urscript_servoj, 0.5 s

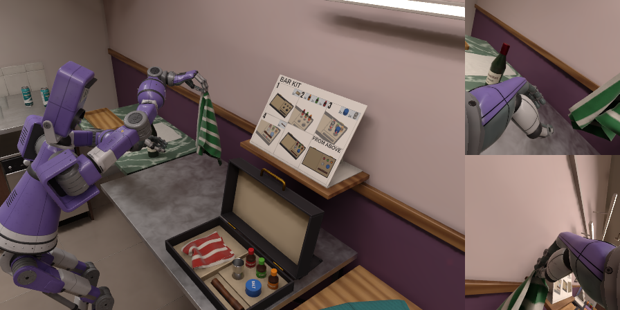R joints 137 -6 -74 44 8 -95 67, 713 -66 490, 56 -47 -68, 52 -44 73, 0, tips 13 39 125, 24 47 125, 4 51 126, -12 47 122. L joints 89 35 -71 133 1 -101 150, 542 50 203, 74 -51 -44, -57 -82 -1, 46, tips 15 -17 124, 21 -78 125, 4 -77 125, -12 -78 122. Torso joints 411. Base. Camera -170 -1491 1077, 51 71 -48, 81 -59 0
servoj([2.3891, -0.1023, -1.2931, 0.7603, 0.1453, -1.6599, 1.1747]) # right
rq_move(255) # right
set_thumb([0.013, 0.039, 0.125]) # right
set_index([0.024, 0.047, 0.125]) # right
set_middle([0.004, 0.051, 0.126]) # right
set_ring([-0.012, 0.047, 0.122]) # right
servoj([1.5495, 0.6081, -1.2450, 2.3137, 0.0121, -1.7684, 2.6146]) # left
rq_move(134) # left
set_thumb([0.015, -0.017, 0.124]) # left
set_index([0.021, -0.078, 0.125]) # left
set_middle([0.004, -0.077, 0.125]) # left
set_ring([-0.012, -0.078, 0.122]) # left
set_torso([0.411])
set_base([0.000, 0.000, 0.0000])

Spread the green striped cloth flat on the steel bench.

servoj([2.3878, -0.1004, -1.2931, 0.7636, 0.1446, -1.6610, 1.1757]) # right
set_thumb([0.017, 0.063, 0.115]) # right
set_index([0.019, 0.035, 0.119]) # right
set_middle([0.005, 0.043, 0.123]) # right
set_ring([-0.012, 0.048, 0.122]) # right
servoj([1.5445, 0.5760, -1.2453, 2.3008, -0.0085, -1.7997, 2.6321]) # left
set_base([0.000, 0.000, 0.0001])
